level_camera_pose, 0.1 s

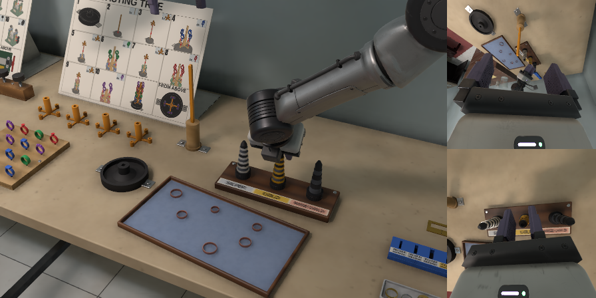R 119 561 807, 23 78 58, 93 0 -37, 26. L -98 350 1042, 10 96 -25, 92 0 38, 94. Base. Camera 670, 0 57 82, 100 0 0
R530640452523578558593500463026 L476588511510596475592500538094 B500500500

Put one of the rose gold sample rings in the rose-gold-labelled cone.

R528640447523578558593500463031
